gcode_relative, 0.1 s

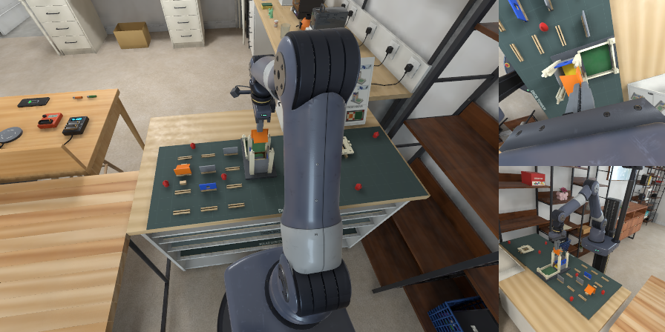R 567 -33 203, 2 0 -100, 99 -12 2, 3. Base. Camera 13 136 747, 58 -14 -80, -23 -97 0

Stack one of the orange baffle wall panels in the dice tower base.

G91 G1 X0.2 Y0.8 Z-2.4 A0.0 B0.0 C0.0 S0.0
